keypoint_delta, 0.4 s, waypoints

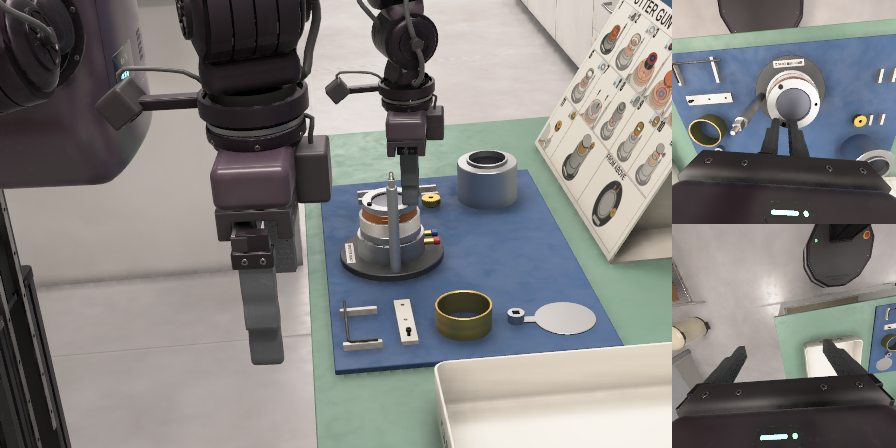R -67 358 616, 0 100 0, 4 0 100, 110. L 58 562 1218, 0 100 0, 12 0 99, 12. Base. Camera 672, -3 44 90, 100 7 0

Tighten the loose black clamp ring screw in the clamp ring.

R500500500500500500500500500 L500500500499500488501500512 B500500500
